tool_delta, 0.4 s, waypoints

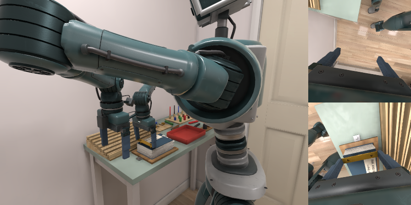R -44 371 798, 7 99 8, -70 -1 71, 105. L -128 271 534, 0 100 0, 70 0 -71, 110. Base. Camera 452, 0 23 97, 100 1 0

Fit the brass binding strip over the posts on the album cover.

R502501511500500500490 L500500500 B500500500
